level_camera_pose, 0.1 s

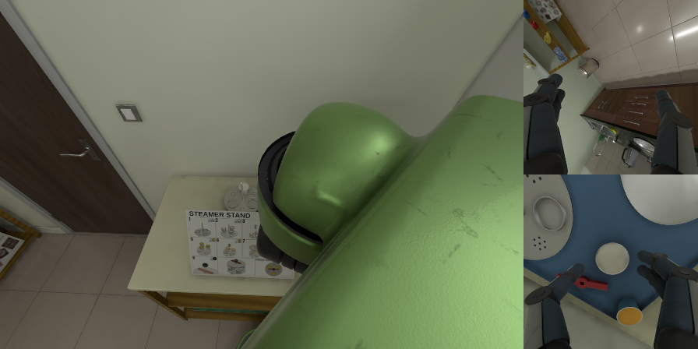R 353 903 639, 9 99 -10, -76 0 -65, 75, tips 0 -46 145, 12 45 147, -12 45 146. L -722 703 -334, -58 81 -2, 66 46 -60, 126, tips 0 75 145, 12 -74 147, -12 -74 147. Base. Head -60 49. Camera 976, 0 75 66, 100 0 0
R588726410509599490424500435075t500500500i500500500m500500500 L319676167442581498566546440126t500500500i500500500m500500500 B500500500 E500500

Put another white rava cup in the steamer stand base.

R588727410509599490424500435073t500502500i500498500m500498500
